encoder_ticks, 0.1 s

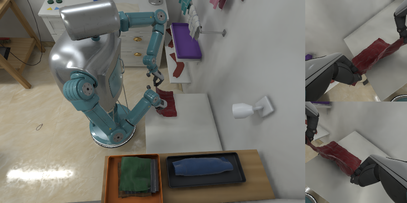R joints 34 19 -50 111 23 -90 47, 415 -40 117, -25 9 -96, 95 22 -23, 0, tips 14 41 125, 19 52 126, 5 47 124. L joints 94 40 -126 129 -145 68 -55, 372 146 119, -19 -19 -96, -94 -23 23, 0, tips 15 -43 124, 20 -52 126, 5 -47 125. Torso joints 299. Base. Camera 401 -573 1079, -2 51 -86, 98 17 8
2440,2259,1474,3313,2305,1028,2583,0,14,41,125,19,52,126,5,47,124,3114,2507,619,3520,397,2824,1421,0,15,-43,124,20,-52,126,5,-47,125,299,0,0,2048

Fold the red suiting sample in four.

2427,2263,1466,3308,2294,1038,2583,0,17,60,117,20,37,120,5,43,122,3088,2504,616,3510,374,2819,1429,0,17,-60,117,20,-38,120,5,-41,121,300,0,0,2048
